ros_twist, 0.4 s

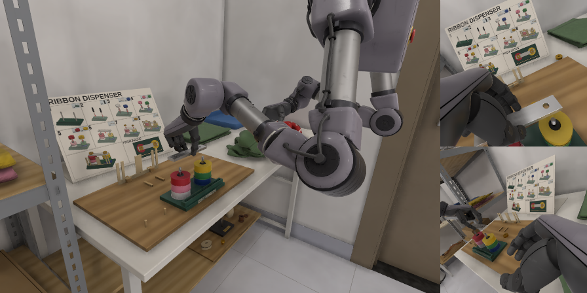R 271 -42 175, -30 82 -50, 94 34 0, 29, tips 15 25 125, 22 69 126, 5 69 125, -13 70 122, -33 70 109. L 380 297 152, 1 -25 -97, -100 -1 -1, 21, tips 15 -27 124, 22 -63 126, 5 -64 125, -12 -42 56, -27 -39 51. Base. Camera -102 835 437, 53 -77 -35, -82 -57 3

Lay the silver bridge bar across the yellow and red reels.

right_twist: {linear: {x: 0.000, y: 0.000, z: 0.000}, angular: {x: 0.00, y: 0.00, z: 0.00}}
right_gripper: {position: 0.029}
right_thumb: {thumb_x: 0.000, thumb_y: 0.000, thumb_z: 0.000}
right_index: {index_x: 0.000, index_y: 0.000, index_z: 0.000}
right_middle: {middle_x: 0.000, middle_y: 0.000, middle_z: 0.000}
right_ring: {ring_x: 0.000, ring_y: 0.000, ring_z: 0.000}
right_little: {little_x: 0.000, little_y: 0.000, little_z: 0.000}
left_twist: {linear: {x: -0.014, y: -0.005, z: -0.039}, angular: {x: 0.00, y: 0.00, z: 0.00}}
left_gripper: {position: 0.006}
left_thumb: {thumb_x: 0.004, thumb_y: 0.002, thumb_z: 0.002}
left_index: {index_x: 0.000, index_y: 0.000, index_z: 0.000}
left_middle: {middle_x: 0.000, middle_y: 0.000, middle_z: 0.000}
left_ring: {ring_x: 0.000, ring_y: 0.000, ring_z: 0.000}
left_little: {little_x: 0.000, little_y: 0.000, little_z: 0.000}
cmd_vel: {linear: {x: 0.000, y: 0.000}, angular: {z: 0.000}}
